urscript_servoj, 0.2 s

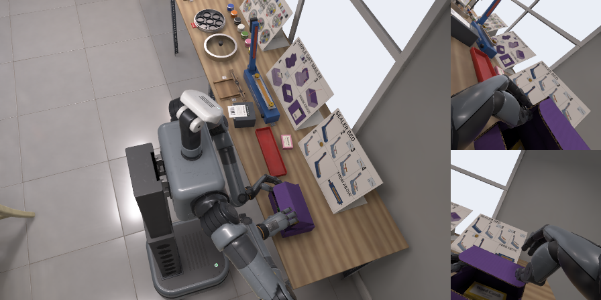R joints 42 80 -102 143 124 73 -47, 400 -157 1019, 63 32 -70, 75 -5 66, 38, tips 17 19 124, 26 74 125, 6 74 124, -15 75 121. L joints 30 21 -91 88 126 97 22, 468 12 916, 90 -44 -4, -44 -90 0, 1, tips 16 -36 124, 24 -54 126, 6 -55 127, -13 -52 120. Torso joints 817. Base. Camera -75 -574 2458, 20 47 -86, 96 -29 6
servoj([0.7325, 1.3887, -1.7737, 2.5033, 2.1726, 1.2787, -0.8270]) # right
rq_move(153) # right
set_thumb([0.017, 0.019, 0.124]) # right
set_index([0.026, 0.074, 0.125]) # right
set_middle([0.006, 0.074, 0.124]) # right
set_ring([-0.015, 0.075, 0.121]) # right
servoj([0.5322, 0.3610, -1.5906, 1.5296, 2.2064, 1.6935, 0.3829]) # left
rq_move(251) # left
set_thumb([0.016, -0.036, 0.124]) # left
set_index([0.024, -0.054, 0.126]) # left
set_middle([0.006, -0.055, 0.127]) # left
set_ring([-0.013, -0.052, 0.120]) # left
set_torso([0.817])
set_base([0.000, 0.000, 0.0000])

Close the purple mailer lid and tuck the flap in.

servoj([0.9334, 1.3662, -1.8881, 2.5170, 2.2965, 1.2439, -0.9300]) # right
set_thumb([0.017, 0.020, 0.124]) # right
set_ring([-0.015, 0.074, 0.121]) # right
servoj([0.5331, 0.3631, -1.5905, 1.5300, 2.2085, 1.6877, 0.3857]) # left
rq_move(255) # left
set_thumb([0.017, -0.047, 0.120]) # left
set_index([0.024, -0.047, 0.123]) # left
set_middle([0.006, -0.049, 0.124]) # left
set_ring([-0.013, -0.050, 0.120]) # left
